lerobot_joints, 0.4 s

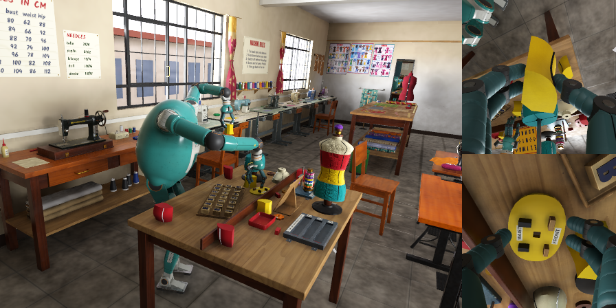R joints 78 52 -72 88 82 -74 -92, 527 -167 846, 7 10 -99, -81 58 0, 63, tips 0 -41 145, 12 39 147, -12 39 147. L joints 89 120 -64 137 119 -75 -104, 292 331 1071, 14 -17 -98, 80 60 1, 29, tips 0 23 145, 12 -21 146, -12 -24 146. Torso joints 473. Base. Camera 534 -1878 1492, -9 96 -27, 99 11 5
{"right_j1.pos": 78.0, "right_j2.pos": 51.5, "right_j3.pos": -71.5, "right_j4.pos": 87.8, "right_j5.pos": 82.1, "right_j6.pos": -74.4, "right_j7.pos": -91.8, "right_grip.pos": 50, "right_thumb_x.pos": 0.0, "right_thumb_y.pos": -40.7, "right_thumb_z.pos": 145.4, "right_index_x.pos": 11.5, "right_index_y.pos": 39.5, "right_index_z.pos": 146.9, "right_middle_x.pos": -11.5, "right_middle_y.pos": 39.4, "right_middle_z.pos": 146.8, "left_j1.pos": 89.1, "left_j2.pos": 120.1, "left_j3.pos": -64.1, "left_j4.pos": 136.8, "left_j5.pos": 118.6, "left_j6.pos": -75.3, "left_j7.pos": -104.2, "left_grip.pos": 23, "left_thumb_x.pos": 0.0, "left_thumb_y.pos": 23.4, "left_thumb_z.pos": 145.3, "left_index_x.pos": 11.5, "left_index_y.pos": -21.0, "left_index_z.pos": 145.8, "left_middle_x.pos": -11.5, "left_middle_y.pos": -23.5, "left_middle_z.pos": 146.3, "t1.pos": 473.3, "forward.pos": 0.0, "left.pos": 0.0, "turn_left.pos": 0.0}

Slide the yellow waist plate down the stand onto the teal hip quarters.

{"right_j1.pos": 76.0, "right_j2.pos": 49.7, "right_j3.pos": -72.0, "right_j4.pos": 84.6, "right_j5.pos": 80.7, "right_j6.pos": -71.8, "right_j7.pos": -94.5, "right_grip.pos": 51, "right_thumb_x.pos": 0.0, "right_thumb_y.pos": -40.4, "right_thumb_z.pos": 145.9, "right_index_x.pos": 11.5, "right_index_y.pos": 39.3, "right_index_z.pos": 146.6, "right_middle_x.pos": -11.5, "right_middle_y.pos": 40.0, "right_middle_z.pos": 146.8, "left_j1.pos": 89.1, "left_j2.pos": 120.1, "left_j3.pos": -64.1, "left_j4.pos": 136.8, "left_j5.pos": 118.7, "left_j6.pos": -75.3, "left_j7.pos": -104.2, "left_grip.pos": 11, "left_thumb_x.pos": 0.0, "left_thumb_y.pos": 7.8, "left_thumb_z.pos": 140.3, "left_index_x.pos": 11.5, "left_index_y.pos": -11.0, "left_index_z.pos": 142.8, "left_middle_x.pos": -11.5, "left_middle_y.pos": -10.5, "left_middle_z.pos": 142.3, "t1.pos": 473.3, "forward.pos": 0.0, "left.pos": 0.0, "turn_left.pos": 0.0}
